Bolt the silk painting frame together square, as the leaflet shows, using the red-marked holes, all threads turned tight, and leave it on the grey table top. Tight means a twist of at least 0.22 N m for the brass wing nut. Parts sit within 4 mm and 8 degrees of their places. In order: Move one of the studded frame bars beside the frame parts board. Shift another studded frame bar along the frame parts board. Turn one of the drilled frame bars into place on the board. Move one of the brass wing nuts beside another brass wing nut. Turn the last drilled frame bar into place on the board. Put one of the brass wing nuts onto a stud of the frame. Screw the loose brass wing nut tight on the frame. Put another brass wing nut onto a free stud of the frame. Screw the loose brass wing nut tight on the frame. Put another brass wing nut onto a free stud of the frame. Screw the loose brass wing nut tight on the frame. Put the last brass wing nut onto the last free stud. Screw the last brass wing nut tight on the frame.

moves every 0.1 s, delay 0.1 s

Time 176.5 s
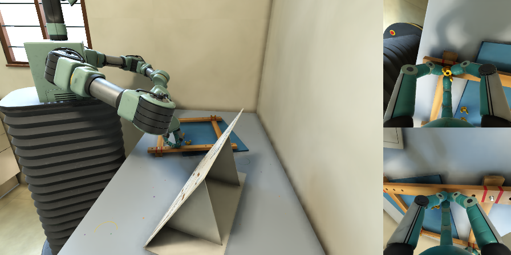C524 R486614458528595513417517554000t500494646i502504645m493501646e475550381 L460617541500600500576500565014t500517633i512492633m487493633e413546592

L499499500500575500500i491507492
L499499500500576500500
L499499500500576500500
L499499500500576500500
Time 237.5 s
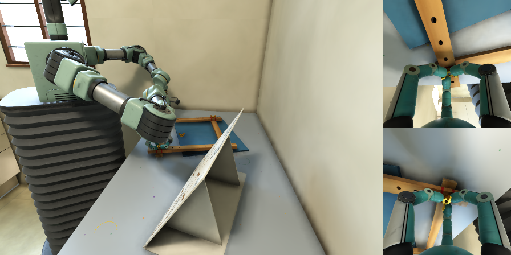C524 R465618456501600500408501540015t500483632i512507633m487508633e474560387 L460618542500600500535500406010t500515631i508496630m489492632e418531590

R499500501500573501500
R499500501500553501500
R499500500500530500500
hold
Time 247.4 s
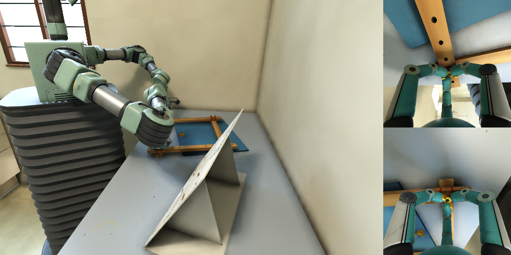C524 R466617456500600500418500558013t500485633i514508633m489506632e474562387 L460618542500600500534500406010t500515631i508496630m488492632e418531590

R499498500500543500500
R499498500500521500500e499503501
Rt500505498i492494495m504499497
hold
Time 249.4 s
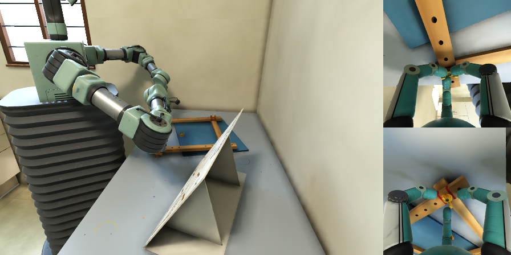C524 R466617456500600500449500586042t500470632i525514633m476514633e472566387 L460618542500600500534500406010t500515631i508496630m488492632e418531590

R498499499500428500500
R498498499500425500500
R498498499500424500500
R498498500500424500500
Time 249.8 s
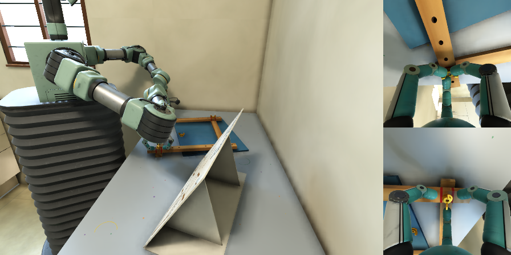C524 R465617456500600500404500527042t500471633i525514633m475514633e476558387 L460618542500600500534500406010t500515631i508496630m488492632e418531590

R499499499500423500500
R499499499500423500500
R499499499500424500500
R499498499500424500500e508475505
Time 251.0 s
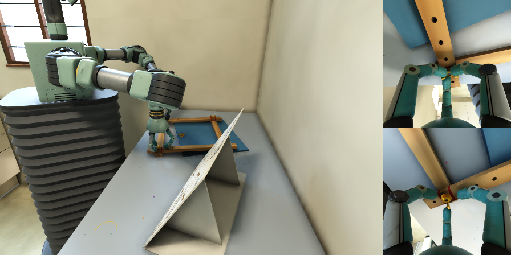C524 R466617456500600500570500428042t500471633i525514633m475514633e483536392 L460618542500600500534500406010t500515631i508496630m488492632e418531590

R499499501500425500500
R499499501500424500500
R499499501500424500500
R499498501500424500500
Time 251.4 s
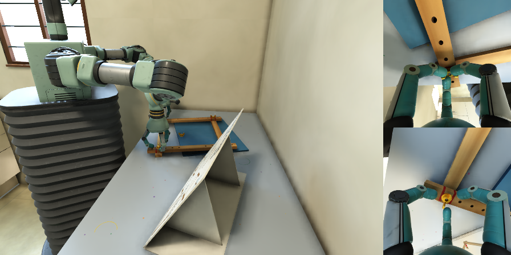C524 R466617456500600500599500517042t500471633i525514633m475514633e484527396 L460618542500600500534500406010t500515631i508496630m488492632e418531590

R499498501500425500500 Lt501492495
R498498500499443500500
R499499500499467500500
hold
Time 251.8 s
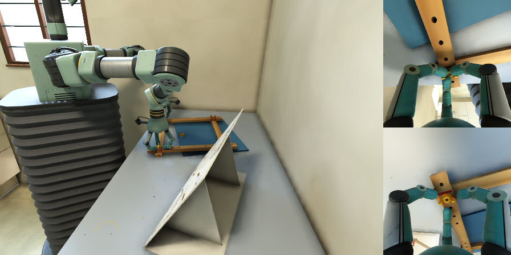C524 R466617456500600500564500577042t500471633i525514633m475514633e485521400 L460618542500600500534500406010t500515631i508496630m488492632e418531590

R499499500500496500500
hold
hold
Rt500505500i496498500m505497500
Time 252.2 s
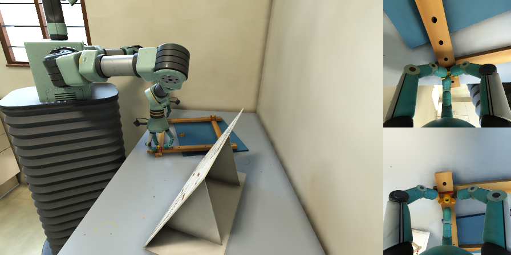C524 R466617456500600500554500584042t500471633i525514633m475514633e486520401 L460618542500600500534500406010t500515631i508496630m488492632e417531590

hold
Rt500505500i496498500
Rt500503500i496497500m505497500
Rt500503500i496497500m505497500
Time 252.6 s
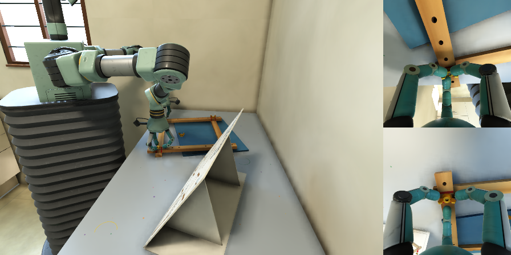C524 R466617456500600500554500584032t500476633i521512633m480511633e486520401 L460618542500600500534500406010t500515631i508496630m488492632e417531590

Rt500503500i496498500
Rt500503500i495498500m505497500
Rt500504500i495498500m505497500
Rt500504500i500500499m505497500
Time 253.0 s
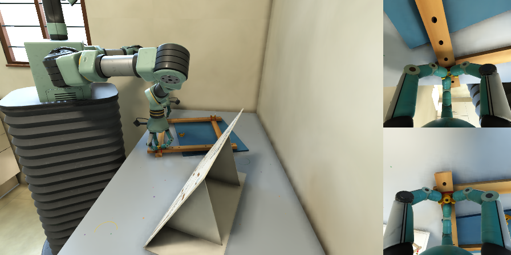C524 R466617456500600500554500584021t500480633i517510633m486508633e486520401 L460618542500600500534500406010t500515631i508496630m488492632e417531590

Rt500504500m505497500
Rt500504500i501501499m501500499
Rt500500499i497499499m503499498
Rt500502498i493496497m506496495
Rt500503497i491495496m508495494
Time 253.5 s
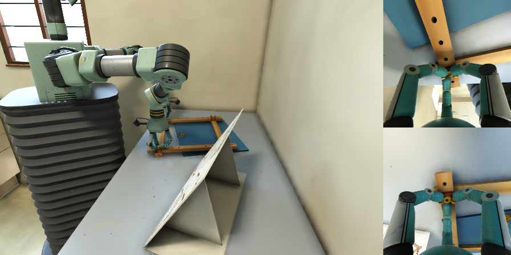C524 R466617456500600500554500584018t500483633i518510632m487508634e486520401 L460618542500600500534500406010t500515631i508496630m488492632e417531590

R499499500500509500500i493497496e499510495
R499499500500532500500i494499497e498520487
R499499499500554500500
R499498499500569500500i495501498m508495494
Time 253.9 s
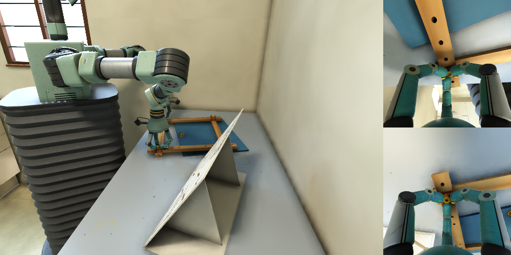C524 R466617456500600500569500572015t500484632i515506631m488507633e485522400 L460618542500600500534500406010t500515631i508496630m488492632e417531590

R499499499500574500500
R499498499500576500500i494501497m509494493
R499498499500576500500t500503498i493501497m510493492
R499498499500575500500t500504497i492500496m511493491e495520490
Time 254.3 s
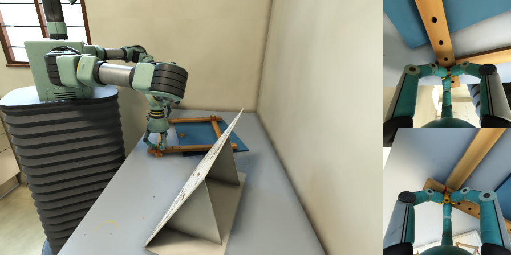C524 R466617456499600500599500487015t500484632i515507631m488507633e483533393 L460618542500600500534500406010t500515631i508496630m488492632e418530590

R499499499500574500500i492500497
R498498499500575499500i492501497
R498498500500576499500t500504498m510493492
R498498500500576500500
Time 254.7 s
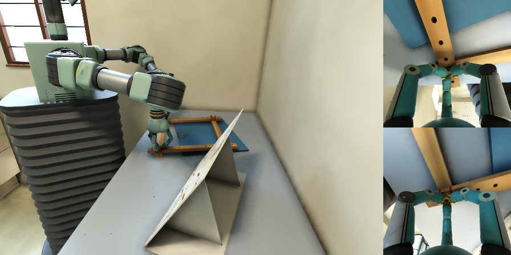C524 R466617456500600500564500423015t500485631i515507631m488507633e482538391 L460618542500600500534500406010t500515631i508496630m488492632e417531590

R498498500500576500500m511493491
R498498500500576500500e494519494
R498498500500577499500
R498498500500577499500
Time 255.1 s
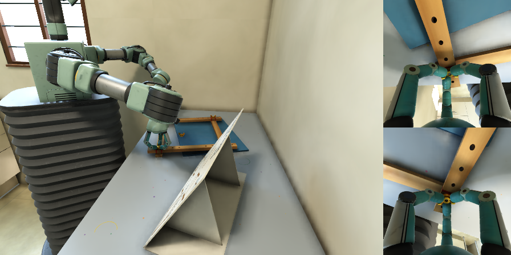C524 R465617456499600500483500402014t500485631i514507631m487507633e480545388 L460618542500600500534500406010t500515631i508496630m488492632e417531590

R499499500500577499500
R499499501500577500500
R499498501500577500500i493502498m511493491
R499498501500576500500
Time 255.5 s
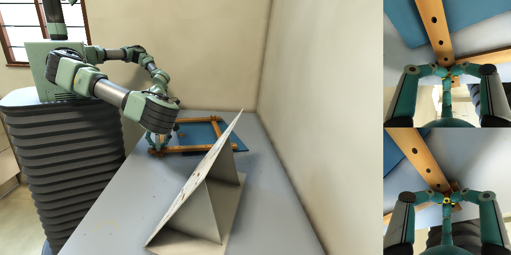C524 R465618456500600500413500450014t500485631i514507631m487507633e477552387 L460618542500600500534500406010t500515631i508496630m488492632e418531590

R499498501500576500500
R499498501500576500500
R499498501499577500500
R499499501499577500500
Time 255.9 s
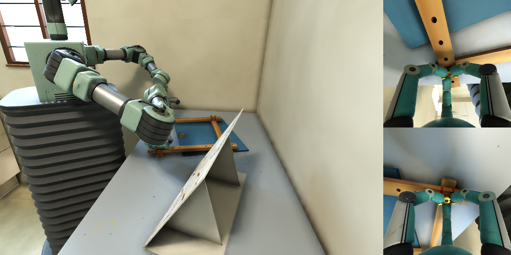C524 R466618456500600501406500534015t500485631i514508632m487507633e474560386 L460618542500600500534500406010t500515631i508496630m488492632e418531590

R499499501499570500500
R499498501500548500500
Rt500502498
R499498500t500501499i496502498m510494492
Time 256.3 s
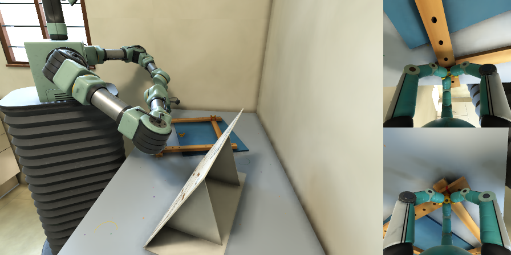C524 R466618456500600501451499587015t500485631i514508632m487507633e471567387 L460618542500600500535500406010t500515631i508496630m488492632e418531590

hold
hold
R499499500499500500500t500501500i497501499
Ri498501500m504497497
Rt500499500i500501500m499500500
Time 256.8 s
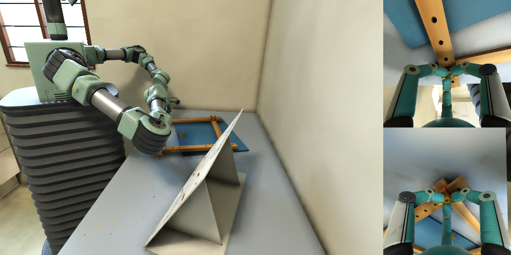C524 R466618456500600500455500589016t500484632i515508632m487507633e471568387 L460618542500600500535500406010t500515631i508496630m488492632e418531590

Rt500498500i501501500m498501500
Rt500497500i503502500m497501500
Rt500496500i504502500m496502500
Rt500490501i509506500m490506500
Rt500490501i509506500m490506499
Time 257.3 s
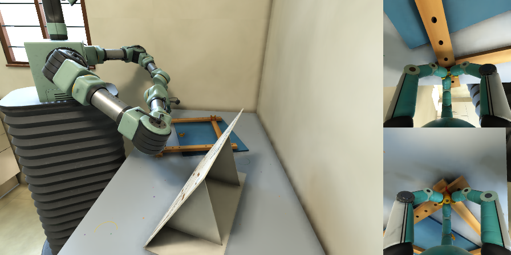C524 R466618456500600500455500589021t500482632i517509632m484508633e471568387 L460618542500600500535500406010t500515631i508496630m488492632e418531590

Rt500492501i506504500
Rm497503499
R498498500500499500500
R498498500500483499500m500501500e508485500
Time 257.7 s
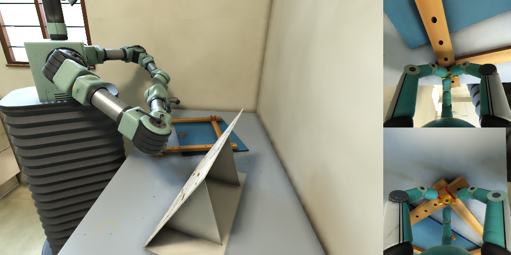C524 R466618456500600500455500589041t500472633i525514632m475514633e471568387 L460618542500600500535500406010t500515631i508496630m488492632e418531590

R498498500500459499500
R499498499500439500500
R499499499500429500500
R499499499500425500500
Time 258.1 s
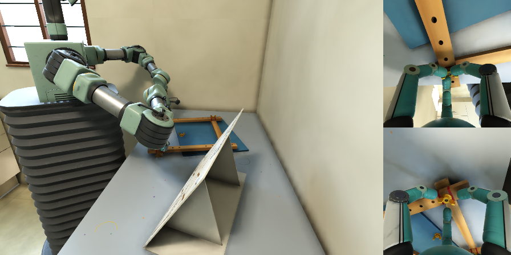C524 R465617456500600500426500568042t500471633i525514632m475515632e474562387 L460618542500600500535500406010t500515631i508496630m488492632e418531590

R498499499500424500500
R499498499500424500500
R499498499500424500500
R500498499500424500500
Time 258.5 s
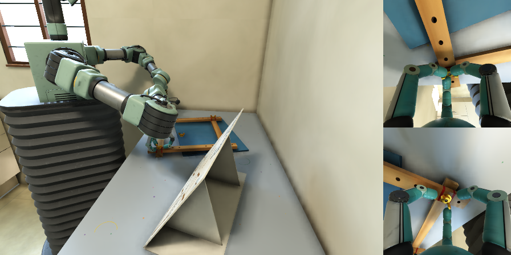C524 R465618456500600500403500478042t500471633i525514632m475515632e477553387 L460618542500600500535500406010t500515631i508496630m488492632e418531590

R500499499500424500500
R500499499500424500500
R500499499500424500500
R499498500500423500500e508475507
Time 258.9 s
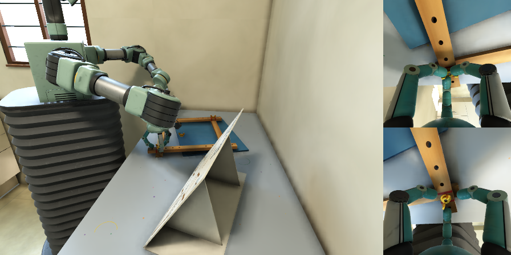C524 R466618455500600500445500417042t500471633i525514632m475515632e479547388 L460618542500600500535500406010t500515631i508496630m488492632e417531590

R500498500500423500500
R500498500500423500500
R500499501500424500500
R500499501500425500500
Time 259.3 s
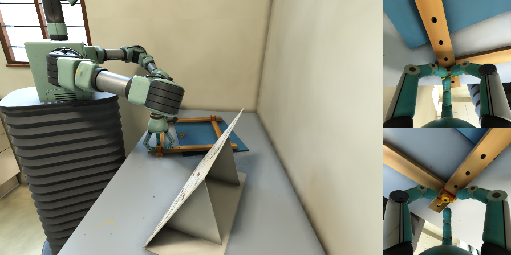C524 R466617455500600500529500404042t500471633i525514632m475515632e481539390 L460618542500600500535500406010t500515631i508496630m488492632e417531590

R499499501500426500500
R499498501500426500500
R499498501500425500500
R499498501500424500500
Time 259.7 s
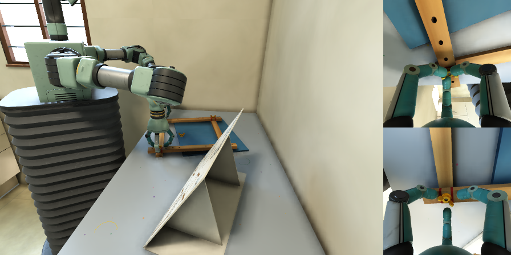C524 R466618456500600500591500459042t500471633i525514632m475515632e483533393 L460618542500600500535500406010t500515631i508496630m488492632e417531590

R499499501500424500500
R498499501500424500500
R498499501500424500500
R498498500500439500500
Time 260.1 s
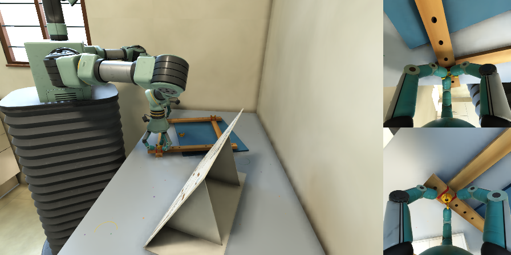C524 R466618456500600500590500543042t500471633i525514632m475515632e485525397 L460618542500600500535500406010t500515631i508496630m488492632e417531590

R499498500500462500500
hold
hold
hold
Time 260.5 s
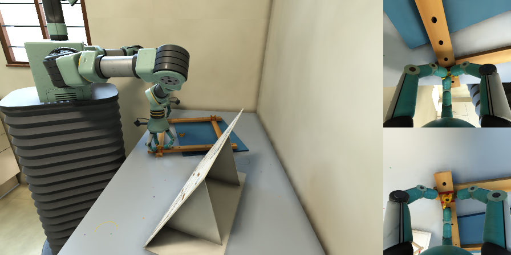C524 R466617456500600500555500583042t500471633i525514632m475515632e485520400 L460618542500600500535500406010t500515631i508496630m488492632e418531590

hold
Rt500506499i496498500m504497500
hold
Rt500505500i496498500
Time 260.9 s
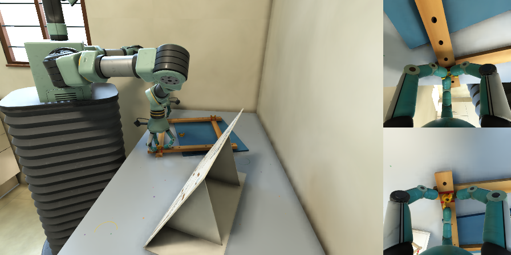C524 R466617456500600500555500584038t500474633i524514632m477513632e485520400 L460618542500600500534500406010t500515631i508496630m488492632e417531590

R498499500t500503500i496498500m504498500
Ri496498500m504498500
Rt500502500i496498500m504498500
Rt500503500i496498500m504498500
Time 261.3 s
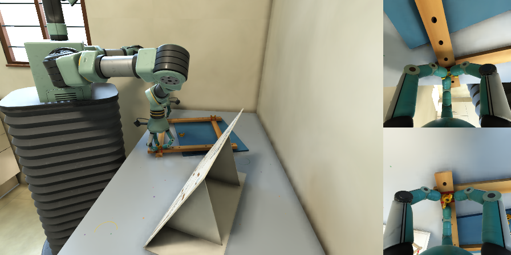C524 R466617456500600500555500584028t500478632i519511632m481511632e485520400 L460618542500600500535500406010t500515631i508496630m488492632e417531590

Rt500503500i496498500m504498500
Rt500504500i496498500m504498500
Rt500504500i496497500m504498500
Rt500504500i496497500m500499500
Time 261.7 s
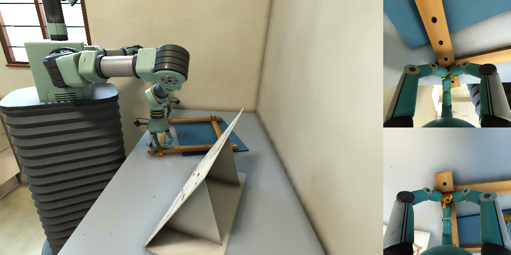C524 R466617456500600500555500584019t500482633i515509632m485509633e485520400 L460618542500600500535500406010t500515631i508496630m488492632e417531590

Rt500504500i496497500m499500500
Rt500504500i501500500
Rt500504500i501500500
Rt500501499i497498498m504498498
Rt500502497i492495495m507495495
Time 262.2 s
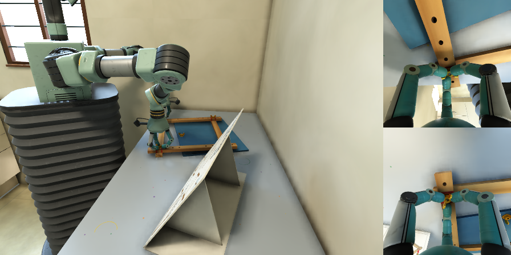C524 R466617456500600500555500584015t500486633i513508633m485509633e485520400 L460618542500600500535500406010t500515631i508496630m488492632e417531590

R499499501500505500500t500503497m508495495e500506498
R499499500500526500500t500504497e498519488
R499499499500550500500i493496496m505497498
R499499499500567499500m504496498
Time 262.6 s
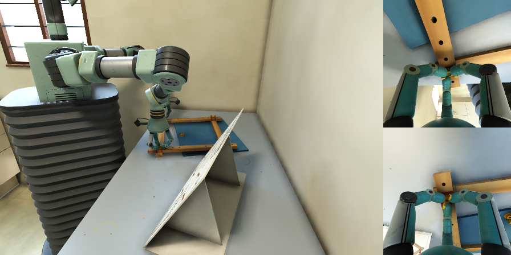C524 R466618456500600500561500579012t500486632i511507632m488508631e485522399 L460618542500600500534500406010t500515631i508496630m488492632e418531590

R499499499499574499500t500504498
R499499499500576500500t500505498i492496495m504495497
R499499499500576500500t500505497i491495494m505495496
R499499499500575500500t500506496i491494493m506494495e496518491
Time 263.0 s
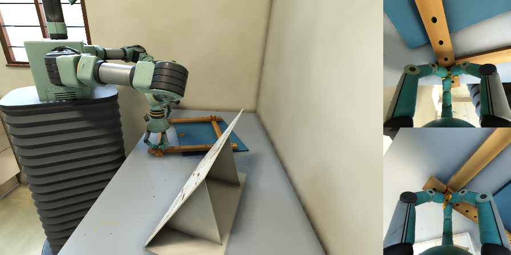C524 R466617456500600500599500512011t500486632i511506632m489508632e484531394 L460618542500600500535500406010t500515631i508496630m488492632e418530590

R499499499500574500500
R498499499500574500500
R498499499500575500500t500506497
R498499500500576500500
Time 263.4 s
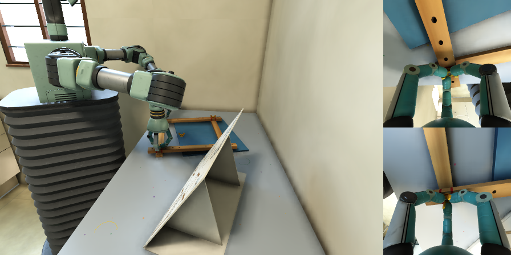C524 R466618456499600500575500434010t500486632i511506632m489508632e482538391 L460618542500600500534500406010t500515631i508496630m488492632e417531590

R498499500500577500500
R498499500499577500500
R498499500499577500500
R498499500499577500500
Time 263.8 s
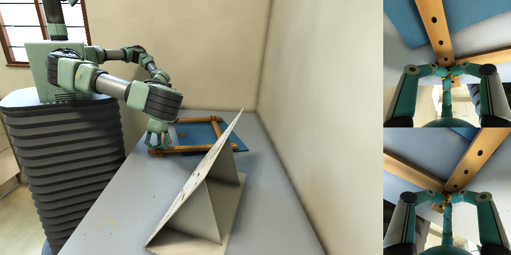C524 R466618456499600501497501400010t500486632i511506632m489508632e480545388 L460618542500600500534500406010t500515631i508496630m488492632e417531590

R498499500500576500500
R498499500500576500500
R499499501500576500500m505494495
R499499501499577500500
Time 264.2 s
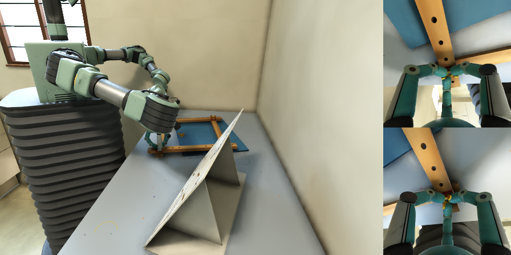C524 R466618456500600501422500438010t500486632i510506632m489508632e477553387 L460618542500600500535500406010t500515631i508496630m488492632e417531590

R499499501499577500500
R499499501499577500500
R499499501500576500500
R499499501500576500500
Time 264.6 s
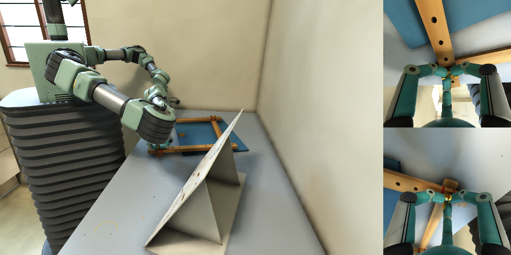C524 R466618456500600500405500531010t500486632i510507632m489507632e474562387 L460618542500600500535500406010t500515631i508496630m488492632e417531590

R499499501500572500500
R499499501500553500500
hold
hold
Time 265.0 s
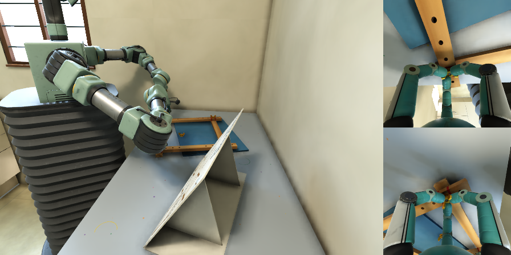C524 R466618456500600500446500584010t500486632i510507632m489507632e472567387 L460618542500600500535500406010t500515631i508496630m488492632e417531590

R499499500500503500500i492493493m505493495
hold
hold
Rt500503499i496496497m502497498
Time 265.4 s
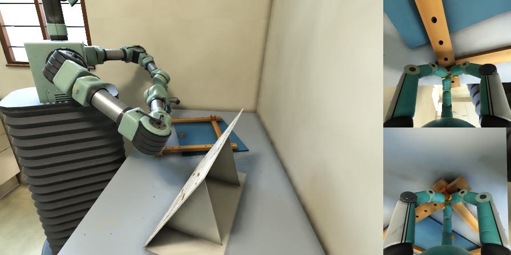C524 R466618456500600500455500589010t500486632i510507632m489507632e471568387 L460618542500600500535500406010t500515631i508496630m488492632e417531590

Rt500501500i499500500m501500500
Rt500498500i501501500m499501500
Rt500497500i503501500m497501500
R499499500t500496500i504502500m496502500
Rt500492500i509505500m492504500
Rt500488500i514507499m487507500
Ri511505500m490505501
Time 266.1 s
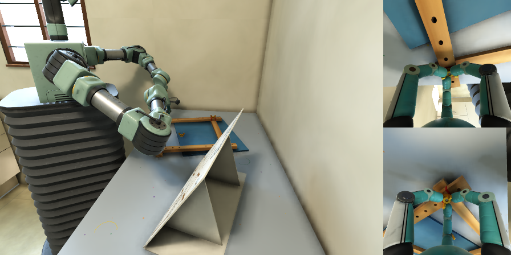C524 R466618456500600500455500589024t500480632i516510633m483511632e471568387 L460618542500600500535500406010t500515631i508496630m488492632e417531590

Rt500494501
hold
R499499500500487500500m499500500e506487501
R499499500500464500500
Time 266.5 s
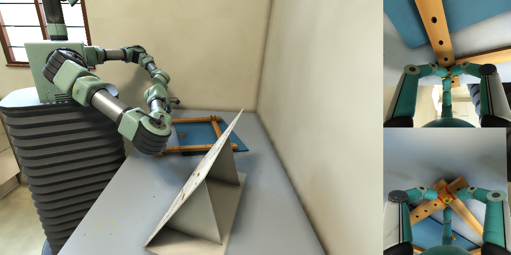C524 R466618456500600500454500589042t500471633i525514633m475515633e472568387 L460618542500600500534500406010t500515631i508496630m488492632e417531590

R499498500500442499500
R498498499500430500500
R498498499500426500500
R499499499500425500500
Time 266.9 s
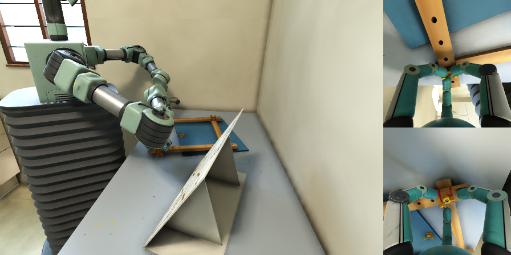C524 R466618456500600500411500545042t500471633i525514633m475515633e475559387 L460618542500600500535500406010t500515631i508496630m488492632e417531590

R499499499500424500500
R499499499500424500500
R499498499500424500500
R500498499500424500500
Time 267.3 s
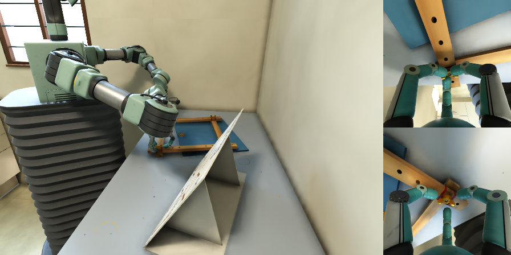C524 R465618456500600500404500472042t500471633i525514633m475515633e477554387 L460618542500600500535500406010t500515631i508496630m488492632e417531590

R500498500500423500500e508476505
R500498500500423500500
R500498500500423500500
R500499500500424500500
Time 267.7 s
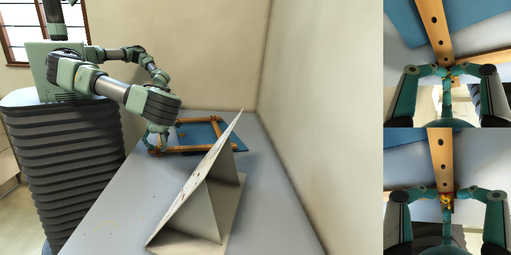C524 R466618456500600500460500408042t500471633i525514633m475515633e480546388 L460618542500600500535500406010t500515631i508496630m488492632e417531590

R499499500500424500500
R500499501500424500500
R499498501500424500500
R500498501500425500500
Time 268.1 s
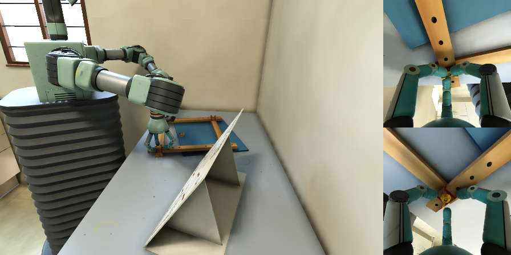C524 R466618455500600500545500411042t500471633i525514633m475515633e482539390 L460618542500600500535500406010t500515631i508496630m488492632e418531590

R499498500500426500500
R499499501500426500500
R499499501500425500500
R499499501500424500500
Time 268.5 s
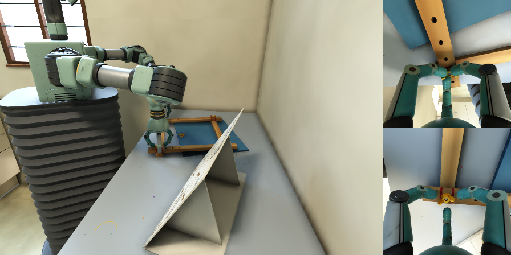C524 R466618456500600500597500475042t500471633i525514633m475515633e483532393 L460618542500600500534500406010t500515631i508496630m488492632e418531590

R499498501500424500500
R498498501500424500500
R498498501500435500500
R498499500499457500500
